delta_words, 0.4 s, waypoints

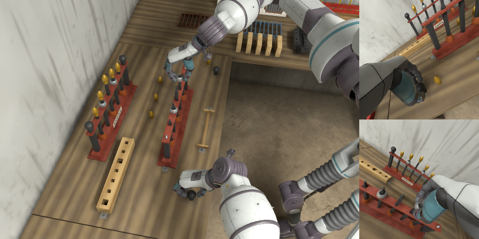R -3 939 992, 0 100 0, -98 0 19, 22, tips 22 37 153, 33 78 154, 8 80 154. L 43 1124 573, 0 100 0, 98 0 -20, 33, tips 21 -31 153, 34 -85 155, 9 -85 154. Camera 1172, 0 77 63, 100 0 0

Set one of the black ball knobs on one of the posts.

R right 1 down 32 close 15t502518495i498491497m500492497 L down 11 tipaway 0 open 1t500500500i500500500m500500500
